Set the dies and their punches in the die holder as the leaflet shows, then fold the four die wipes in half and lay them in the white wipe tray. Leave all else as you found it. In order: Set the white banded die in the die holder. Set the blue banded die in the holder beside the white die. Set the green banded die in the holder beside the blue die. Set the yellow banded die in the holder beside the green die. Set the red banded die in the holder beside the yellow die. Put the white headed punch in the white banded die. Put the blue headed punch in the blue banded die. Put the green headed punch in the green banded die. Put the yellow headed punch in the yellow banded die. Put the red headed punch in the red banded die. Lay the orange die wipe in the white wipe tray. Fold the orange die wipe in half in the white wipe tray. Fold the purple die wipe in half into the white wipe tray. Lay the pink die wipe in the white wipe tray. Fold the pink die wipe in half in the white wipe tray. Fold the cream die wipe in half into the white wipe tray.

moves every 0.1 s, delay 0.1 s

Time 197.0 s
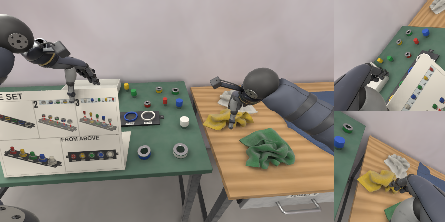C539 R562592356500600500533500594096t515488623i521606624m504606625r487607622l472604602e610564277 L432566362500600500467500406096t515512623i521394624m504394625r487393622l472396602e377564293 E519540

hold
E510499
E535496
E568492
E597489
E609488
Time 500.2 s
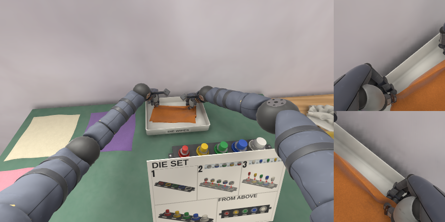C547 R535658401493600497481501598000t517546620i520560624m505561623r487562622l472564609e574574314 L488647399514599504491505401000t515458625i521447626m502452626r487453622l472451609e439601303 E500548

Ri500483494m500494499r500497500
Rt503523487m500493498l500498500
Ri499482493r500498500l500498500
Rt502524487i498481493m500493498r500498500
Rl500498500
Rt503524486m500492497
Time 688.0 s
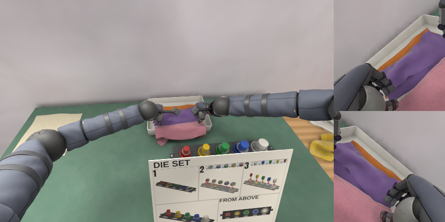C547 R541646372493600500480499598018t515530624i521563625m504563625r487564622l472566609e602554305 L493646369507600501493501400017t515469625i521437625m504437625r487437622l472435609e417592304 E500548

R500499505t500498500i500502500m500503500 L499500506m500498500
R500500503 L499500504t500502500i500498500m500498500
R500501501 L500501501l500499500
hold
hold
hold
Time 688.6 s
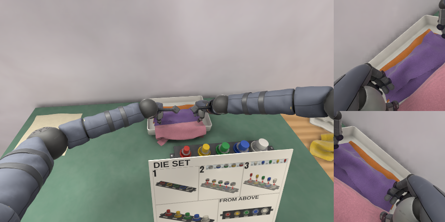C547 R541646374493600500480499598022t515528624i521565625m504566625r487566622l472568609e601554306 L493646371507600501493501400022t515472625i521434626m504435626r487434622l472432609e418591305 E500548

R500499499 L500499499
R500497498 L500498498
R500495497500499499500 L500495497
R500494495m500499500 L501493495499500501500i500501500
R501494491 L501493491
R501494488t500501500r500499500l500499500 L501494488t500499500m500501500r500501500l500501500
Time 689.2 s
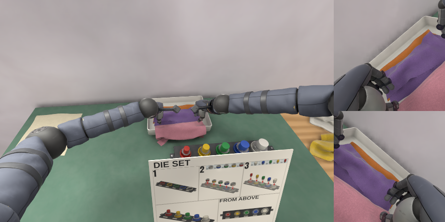C547 R542644371494600500479499598022t515528624i521565625m504565625r487566622l472568609e603553305 L494644369506600500493501400022t515472625i521435626m504435626r487434622l472432609e417590305 E500548

R501496486i500499500 L501497486
R501498485i500501500 L502499485
R500500485i500499500m500499500 L501501485
R501502486i500501500 L501502487i500501500l500501500
R501507489t500505499i500498500 L501506490
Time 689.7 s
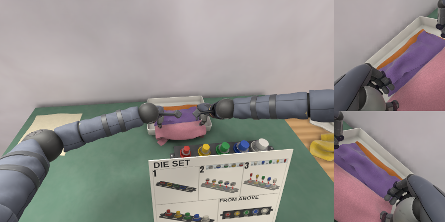C547 R542643364494600500479499598021t515529624i521565625m504564625r487565622l472567609e608553301 L494643361506600500493501400020t515471625i521435625m504435625r487435622l472433609e415592303 E500548

R501511493t500501500i500499500 L500510493
R500513497 L500514496
R500514499r500499500l500499500 L500514499t500499500m500501500r500501500
R499512500 L500512500
R500510500t500499500 L500510500
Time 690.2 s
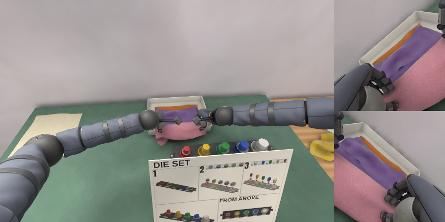C547 R542650362494600499479499598019t515531624i521564625m504564625r487564622l472566609e608558301 L494650359506600500493501400019t515470625i521436625m504436625r487436622l472434609e415595301 E500548

R500506500e498502502 L500506500e500500500
R500504500 L500503500e499498501
hold
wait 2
Rt500505500i500496500m500495500r500495500l500495500 Lt500494500i500505500m500505500r500506500l500505500
hold
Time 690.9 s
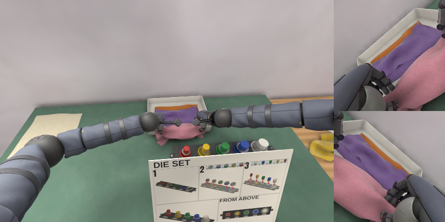C547 R542652362494600499479499598019t515530624i521564625m504564625r487564622l472566609e607559302 L494652359506600500493501400018t515470625i521436625m504436625r487436622l472434609e415595301 E500548

Ri500495500m500495500r500495500l500494500 Lt500494500i500506500m500506500r500506500l500505500
Rt500504500i500495500m500495500r500495500l500494500 Lt500494500i500506500m500506500r500506500l501505500
Rt500505500i500495500m500495500r500495500l500494500 Lt500493499i500506499m500506499r500506500l500505500
Ri500494500m500495500r500495500l501494500 Lt500492499i500508499m500507499r500506500l500505500
Rt500506499i500493499m500494499r500495500l501494500 L500502499t500496499i500504499m500507499r500506499l500505500
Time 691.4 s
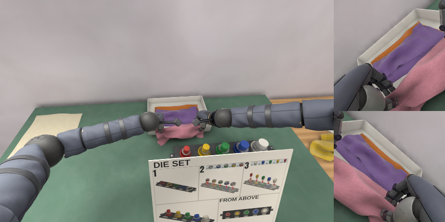C547 R542652362494600500479499598008t515535625i521559626m504557626r487556622l472557609e607559302 L494651359506600500493501400008t515465626i521442626m504443626r487445622l472442609e415595301 E500548

Rt500507499i500492499m500493499r500495500l500494500 Lt500494499m500502499l500506500
Rt500503499i500496499m500493499r500494500l500495500 Lt500490497i500505498m500503498r501505499l501506500
Rt500505499i500495499m500497499
Rt500508498i499494498m500496498r501495499
Lr500503499
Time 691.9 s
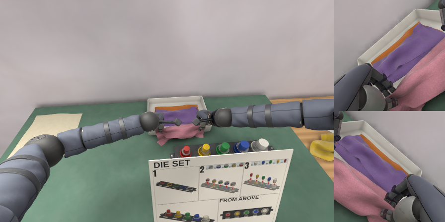C547 R542651362494600500479499598007t515534626i521556627m504554627r487551623l472549610e607559302 L494651359506600500493501400006t515465626i522443626m504445626r487448623l473450609e415595301 E500548

R501502497t500509498 L501502499
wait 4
Lr501503499
hold
hold
R500500500500500500500
hold
hold
hold
R500500500
hold
hold
hold
Rt500508498 Lt500490498l500499500
Rt500506498i500497498m500499498r500500498l499504500 Lt500493498i499502499m500500499r500500499l499496500
Rt500502499i500502499m500504499r500508500l499508500 Lt500498499i499499500m500497500r500494499l498491501
Rt500499499i500504499m500506499r500511500l500513500 Lt500501499i500497500m500495500r501492500l500488500
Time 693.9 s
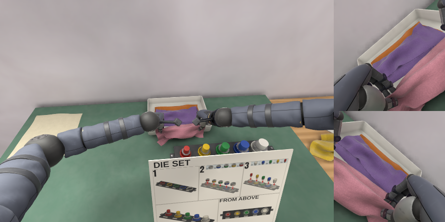C547 R542651362494600500479499598006t515534625i521557626m504555626r487552622l472552609e607559302 L494651359506600500493501400007t515465626i521442626m504443625r487447622l472447609e416595301 E500548

Ri500504500m501507500r501508499 Lt500502499i500497500r501491499l500491500
Rt500498499i500503500m500504500r500504499 Lt500502499i500497499l501495499
Rr500501499 Li500499499r500498499
Rl500501500
Ll500499500
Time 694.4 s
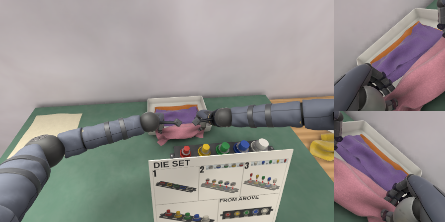C547 R542651362494600500479499598013t515533624i521561625m504561625r487561622l472563609e607559302 L494652359506600500493501400012t515467624i521439625m504439626r488439621l472437609e416595301 E500548

hold
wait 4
Rt500503501i500497500m500497500r500497500l500497500 Lt500497500i500503500m500503499r500503500l500503500
Rt500502500i500498500m500499500r500494500l500494500 Li500501500m500502499r500506500l500506500
Rm500498499r500494500
Rt500503499i500497499m500498499r500494500l501494500 Lt500498499m500501500r500505500l500505500
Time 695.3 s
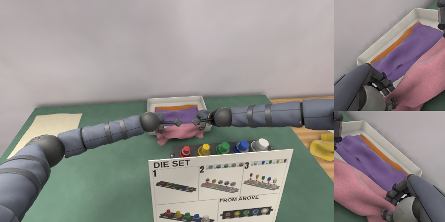C547 R542651362494600500479499598009t515535624i521559625m504559625r487556622l472558610e607559302 L494652359506600500493501400009t515465624i521441625m504441625r488444621l472442609e416595301 E500548

hold
Li500501500
Ri500499500
Lt500498500
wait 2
Lm500501500
L499500500
hold
Lr500501500l500501500
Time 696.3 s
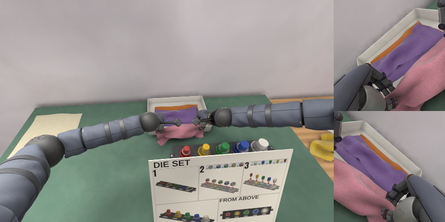C547 R542651362494600500479499598007t515536624i521558625m504557625r487553622l473554610e607559302 L494652359506600500493501400008t515465624i521441625m504443625r488446622l472444609e415595301 E500548

R499500501499501500500 Lt500497500i500501500
hold
R500500500500500500500 Lt500497499m500501500
Lm500502500r500502500l500501500
R500500498 L500499500
R500500497 L500497500
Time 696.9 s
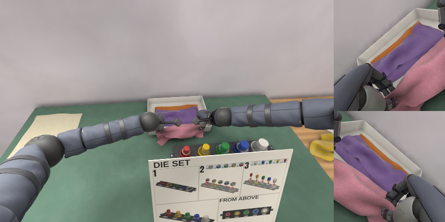C547 R542651362493600499480499598007t515536624i521558625m504557625r487553622l473554610e607559302 L494652359506600500493501400007t515465624i521442625m504443626r487447622l472446609e415595301 E500548

R500499498 L500496500i500501500
R500498498 L500496500t500497500
R500497498 L499496500
L499496500t500498500
R500498499i500497499 Lt500497499r500501500l501501500
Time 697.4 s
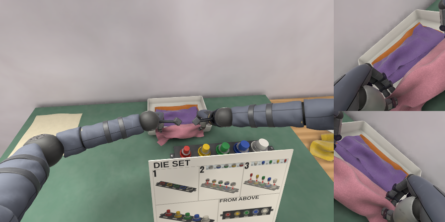C547 R542650362494600499480499598007t515536624i521559626m504557625r487554622l473554610e607558301 L494650359506600500493501400006t515465625i521443625m504444625r487448622l472446609e415594301 E500548

Li500501500
hold
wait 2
R500498499 L500499500
R500497499 L500497500
R500496499 L500496500
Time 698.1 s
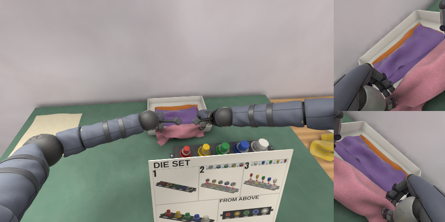C547 R542650362494600499479499598007t515536624i521559626m504557625r487554622l473554610e608558301 L494649359506600500493500400006t515465625i521443625m504444625r487448622l473447609e415594301 E500548

R500496499 L500497500
R500496499 L500498500
R500496499 L500497500
hold
Rr500499500
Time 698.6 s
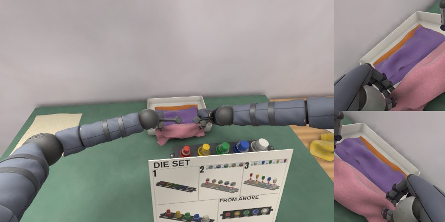C547 R542648361493600499479499598005t515537624i521557625m504557625r487553622l473554610e608557301 L494648359506600500493501400004t515463624i521443625m504444625r487449622l473447609e415594302 E500548

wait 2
R500499500t500502499m500499500
R500498500t500506498i500497499m501498500 L500498499t500501500r500497500l500496500
R500498500 Lt500500501i500501500r500495500l500495500
R500498500t500505499i500497499 L500498500t500497500i500504500m500504500r500505500l499501500
R500498499 L500498500t500496500i500505500m500505500r500506500l500504500
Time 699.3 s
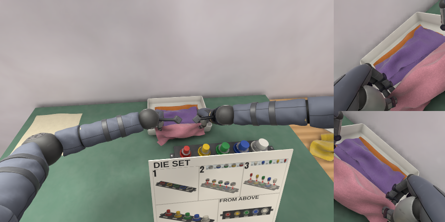C547 R542647362493600499480499598002t515539623i521556625m504556625r487552622l473554610e608556301 L494647359506600500493501400004t515463624i521444625m504444625r487445622l473444609e415594302 E500548

R500498499t501504499l500499500 L500497500t500494500i500505500m500505500
R500498500i499496499m500499500 L500497500i500506499m500506500r500503499l501505500
R500498500r500499500 Lt500492499i500507498m501506499
Lt500494498i499504499m501503499
Rt501504499i500496499 Lt500488496i499507498m501504497l500501500
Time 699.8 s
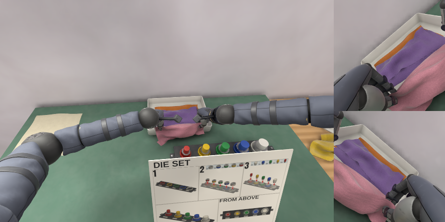C547 R542646361493600499480499598000t515540623i521556625m505555625r487552622l473553610e609556301 L494646359506600500493501400000t515463626i522447626m504449627r487453622l473451609e414593302 E500548

Lt501485495i499508497m500505497
Rm500499500
R500499500t501507498i500495498m500498499l500499500 Lt501484495i499508497
Rt502517493i499489496m500495498r500499500 L500499499t503473489i498514494m501509495
R500498499t504529485i499482492m500492496 L500498500t505461480i497521490m502512493
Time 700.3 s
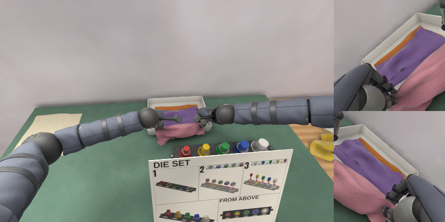C547 R542646362493600499480499598000t516541623i521556625m505554625r487551622l473553610e608556301 L494646359506600500493501400000t515462625i522447626m503448627r487453622l472451609e414593302 E500548

R500497499t505533482i499480491m500491496 L500497500t506458477i497524489m502513493
Rl500499500 L500497500
R500498500r500499500 Lt506459477m499513493
Ri501478490m501490495
Rt507531482m501490495l500499500
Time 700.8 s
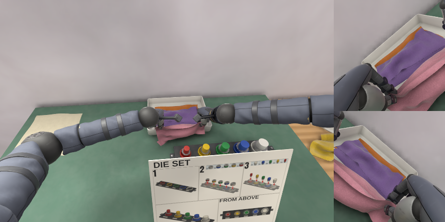C547 R542645361493600499479499598000t513544622i517556625m503554625r487550622l473552610e609555301 L494645359506600500493501400000t515460625i522448626m507449626r487453622l473451609e414593302 E500548

Rr500499500
Rm501489495
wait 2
Rl500499500
Rr500499500
R500499500 L500498499
R500497500 L500497499
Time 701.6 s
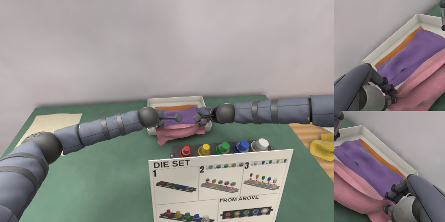C547 R542645361493600499479499598000t515545622i523555625m504554625r487548622l472550610e609555301 L494645359506600500493501400000t515460625i522448626m508449626r487453622l473451609e414593302 E500548

R500494500 L500494500
R500492500 L500491500
R500488500 L500488500
R500485500e502489499 L500486500
R500484500e502487499 L500484500500500499500e499496502
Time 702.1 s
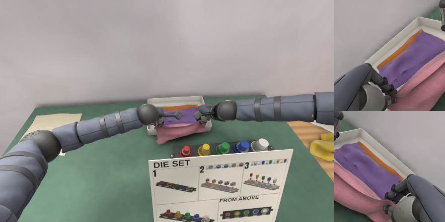C547 R542640361493600499479499598000t515545622i523555625m504554625r487548622l472550610e610551300 L494640359506600500493501400000t515460625i522448626m508449626r487453622l472451609e414591303 E500548

R500485501e502488498 L499484500e496492503
R500488500e502491498 L499487499e497491504
R500490500e502493498 L500489500
R500493500e501495499 L500493500
R500495500500500501500e501497499 L500495500
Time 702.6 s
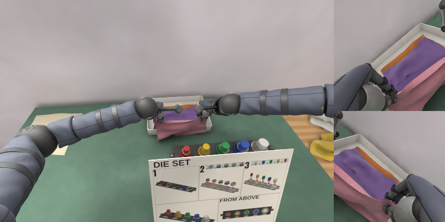C547 R542633362493600499480499598000t515545622i523555625m504554625r487548622l472550610e610547299 L494633359507600500493501400000t515460625i522448626m508449626r487453622l473451609e413588305 E500548

hold
hold
hold
L500500500501500500500
hold
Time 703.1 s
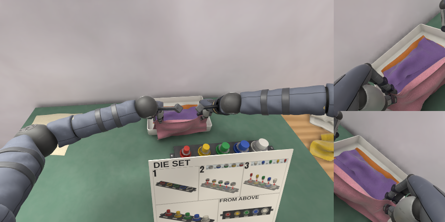C547 R542633362493600499480499598000t515545622i523555625m504554625r487548622l472550610e611547299 L494632359507600501493501400000t515460625i522448626m508449626r487453622l473451609e413587305 E500548

hold
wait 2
R500498500 L500498500
R501496500 L500496500
R501491500 L500492500
R501487500 L499487500
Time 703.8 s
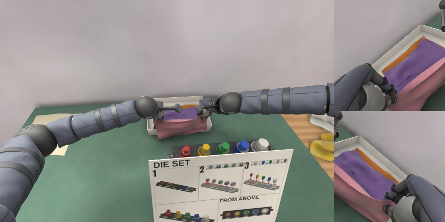C547 R542632362493600499479499598000t515545622i523555625m504554625r487548622l472550610e611545299 L494631359507600501493501400000t515460625i522448626m508449626r487453622l473451609e413587305 E500548

R501483501 L499482500
R502480501500500499500 L499480501
R502478501 L499479501
R502479501e502485496 L499479501500501500500
R502480503e500485497 L499479503
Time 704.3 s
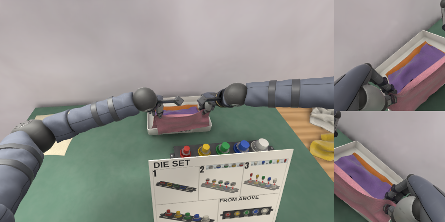C547 R543621362493600500480499598000t515545622i523555625m504554625r487548622l472550610e612539297 L494621360507600501493502400000t515460625i522448626m508449626r487453622l473451609e412583307 E500548

R501481507 L498481506
R500487514501500500500 L498487512501500501500
R500493520 L497494518
R500498522501500500500 L497498521502500500500
R499500522502500500500 L497500521e503495503
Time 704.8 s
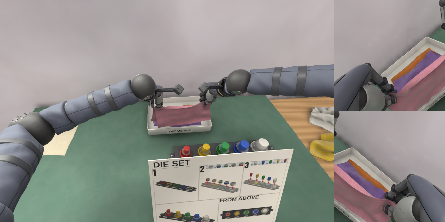C547 R543614369493600501479498598000t515545622i523555625m504554625r487548622l472550610e609536299 L493614366507600502492503400000t515460625i523448626m508449626r487453622l473451609e414579309 E500548

R500500518 L498500518e503495503
R500500514 L498500514501500500500e503497502
R500500509501500500500 L498500509
R501500506 L499500505
L499500502
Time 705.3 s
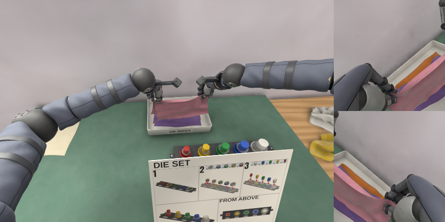C547 R542614377493600503479496598000t515545622i523555625m504554625r487548622l472550610e606537301 L493614373507600504492504400000t515460625i523448626m508449626r487453622l473451609e416578310 E500548

L499500501
hold
hold
hold
R501501500
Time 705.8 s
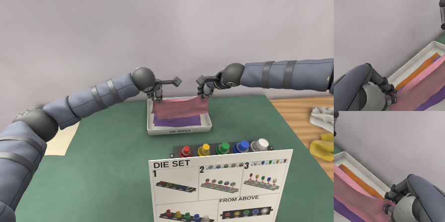C547 R542614377493600503479496598000t515545622i523555625m504554625r487548622l472550610e606537301 L493614374507600504492505400000t515460625i523448626m508449626r487453622l473451609e416578310 E500548

hold
hold
hold
R501501502 L499501501
R501502504 L499501504501500501500
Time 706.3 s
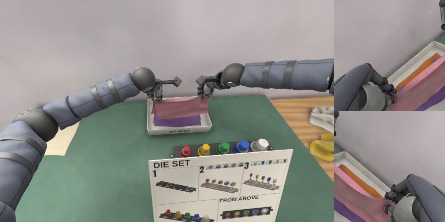C547 R542614377493600503479496598000t515545622i523555625m504554625r487548622l472550610e606537301 L493614374507600504492505400000t515460625i523448626m508449626r487453622l473451609e416578310 E500548

R501503508501500499500 L499501508
R500503511 L498502511
R500504515501500500500 L498502515501499500500
R500505519e489504508 L499502519
R501506520501500500500e488503508 L499502520
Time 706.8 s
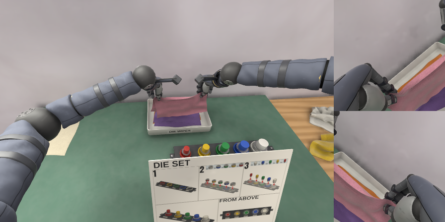C547 R542615383493600504479495598000t515545622i523555625m504554625r487548622l472550610e602538305 L493614380507600505493506400000t515460625i523448626m508449626r487453621l473451609e419577312 E500548

R501506520 L499502520501500500500
R501506520501500500500 L498501520502500501500
R500506520502500500500 L498501520
R501507520 L499502520
R501507520502501500500 L499503520502500500500
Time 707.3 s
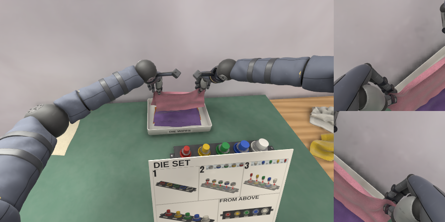C547 R542618394493600506479493597000t515545622i523555625m504554625r487548622l472550610e596542309 L493615391506600507493507401000t515460625i523448626m508449626r487453622l473451609e424576314 E500548

R500510518 L498505518
R500512517502500500500 L497507517502499500500
R500514516503500500500 L498509516503499500500e508499502
R501515514 L498511513
R501517507502500499500 L499514507502500501500
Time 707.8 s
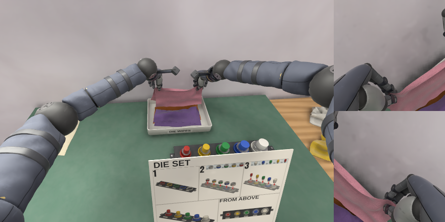C547 R541624404492599509479490597000t515545622i523555625m504554625r487548622l472550610e589549313 L492618400506599510493511401000t515460625i523448626m508449626r487453622l473451609e429576315 E500548

R501519499e496508502 L499516499
R502516490e503500499 L499514491
R502509485 L499510485
R503504484 L500505483
R503503486 L500503486
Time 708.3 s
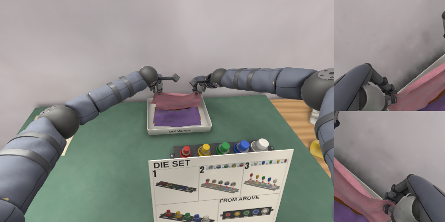C547 R542631401493599510479488597000t515545622i523555625m504554625r487548622l472550610e591550312 L493625397506599512493512401000t515460625i523448626m508449626r487453621l473451609e427580313 E500548

R503502490 L499502491
R502502495 L499503495
R502502498 L499502498
R502501499500500500500
R501501499
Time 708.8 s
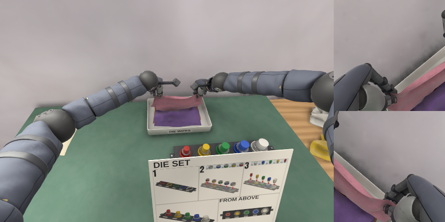C547 R542631397493599510479488597000t515545622i523555625m504554625r487548622l472550610e594550310 L493625394506599512493512401000t515460625i523448626m508449626r487453621l473451609e425581312 E500548

hold
hold
hold
hold
hold
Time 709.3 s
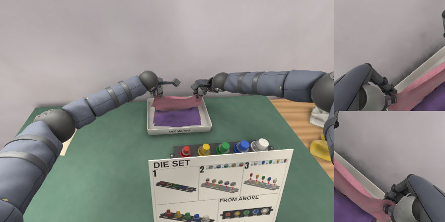C547 R542631397493599510479488597000t515545622i523555625m504554625r487548622l472550610e593550311 L493625394506599512493512401000t515460625i523448626m508449626r487453622l473451609e425581312 E500548

hold
hold
hold
hold
hold
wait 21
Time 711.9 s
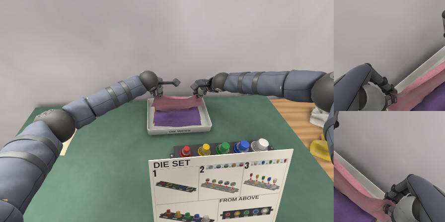C547 R542631397493599510479488597000t515545622i523555625m504554625r487548622l472550610e593550311 L493625394506599512493512401000t515460625i523448626m508449626r487453621l473451609e425581312 E500548

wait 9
R502501499 L499502499
R502502498 L499504499
R502503497 L499506499
R502504495 L499508499500501500500
R503505493 L500512498
R504505492 L500514497
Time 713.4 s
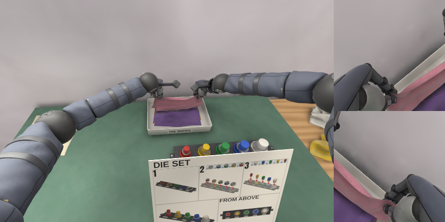C547 R542632395493599510479488597000t515545622i523555625m504554625r487548622l472550610e595551310 L493628393506599511493512401000t515460625i523448626m508449626r487453622l473451609e426583312 E500548

R503506490499500501500 L501514495499500500500
R503507489 L500513492
R503508489 L500511490
R503509489 L500510489
R502509489e505504497 L499510488e493504496
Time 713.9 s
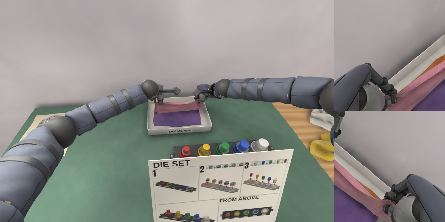C547 R543635390492599510479489597000t515545622i523555625m504554625r487548622l472550610e599553307 L494634389506599511493511401000t515460625i523448626m508449626r487453621l473451609e425586310 E500548

R502508490e505503497 L499509488e492503496
R502507491e505505497 L499507490
R502506492e505505497 L500507491500500500500
R502504495e504502497 L500505494
R502502497 L499503496
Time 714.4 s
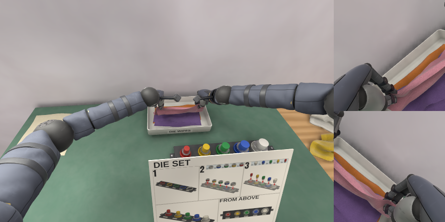C547 R544638385492599510479489597000t515545622i523555625m504554625r487548622l472550610e602554306 L494638384506599511492511401000t515460625i523448626m508449626r487453621l473451609e422587308 E500548

L498501499
L498502499
hold
R501501500
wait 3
R501502499 L499502499
R501503498 L499503498
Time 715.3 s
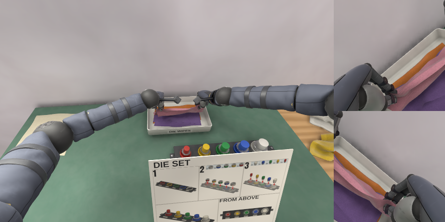C547 R544639385492599510479489597000t515545622i523555625m504554625r487548622l472550610e602555306 L494639383506599511493511401000t515460625i523448626m508449626r487453621l473451609e422588308 E500548

R501504496501501499500 L499504496501500500500
R501505494 L499505494
R502507491501500500500 L499507491501500500500
R502508490502500500500 L500508490
R502509489 L500509489501500501500
